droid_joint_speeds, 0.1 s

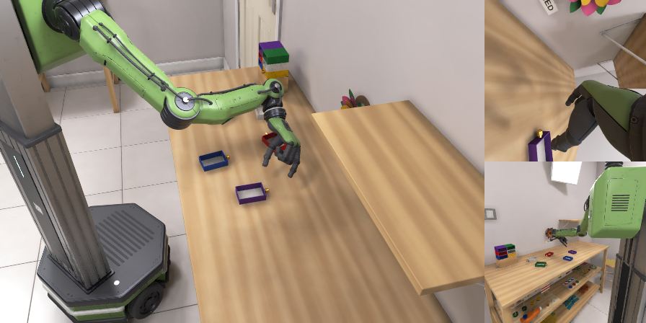R joints 8 53 70 -105 58, 280 -660 85, -62 -7 -78, -1 -99 10, 50, tips 15 3 125, 15 91 125, 6 43 74, -10 40 66. Torso joints 710. Base. Camera -494 -1170 895, 58 49 -65, 64 -77 -1

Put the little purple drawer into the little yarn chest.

[0.69, -0.11, -1.11, -0.11, 0.32, 0.49, 0.000, 0.000, 0.000, 0.000, 0.000, 0.000, 0.000, 0.000, 0.000, 0.000, 0.000, 0.000, 0.000, 0.000, 0.000, 0.00]
